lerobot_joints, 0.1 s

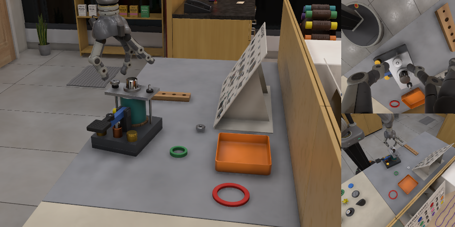R joints -27 23 9 110 -19 54 -24, 476 295 205, 1 2 -100, 67 74 2, 46, tips 0 -36 176, 30 125 157, 0 33 178, -30 122 159. Torso joints 853. Base. Camera 812 -893 625, -12 90 -42, 99 13 -2
{"j1.pos": -27.5, "j2.pos": 23.4, "j3.pos": 9.1, "j4.pos": 109.6, "j5.pos": -18.6, "j6.pos": 53.8, "j7.pos": -23.6, "grip.pos": 30, "thumb_x.pos": 0.0, "thumb_y.pos": -35.6, "thumb_z.pos": 175.6, "index_x.pos": 30.3, "index_y.pos": 124.9, "index_z.pos": 156.6, "middle_x.pos": 0.0, "middle_y.pos": 33.4, "middle_z.pos": 178.2, "ring_x.pos": -30.3, "ring_y.pos": 122.3, "ring_z.pos": 159.2, "t1.pos": 853.3, "forward.pos": 0.0, "left.pos": 0.0, "turn_left.pos": 0.0}

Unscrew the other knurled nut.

{"j1.pos": -27.6, "j2.pos": 24.6, "j3.pos": 9.0, "j4.pos": 110.2, "j5.pos": -18.3, "j6.pos": 51.8, "j7.pos": -22.7, "grip.pos": 30, "thumb_x.pos": 0.0, "thumb_y.pos": -35.3, "thumb_z.pos": 175.5, "index_x.pos": 30.3, "index_y.pos": 124.4, "index_z.pos": 157.3, "middle_x.pos": 0.0, "middle_y.pos": 33.6, "middle_z.pos": 178.1, "ring_x.pos": -30.3, "ring_y.pos": 125.1, "ring_z.pos": 156.4, "t1.pos": 853.3, "forward.pos": 0.0, "left.pos": 0.0, "turn_left.pos": 0.0}
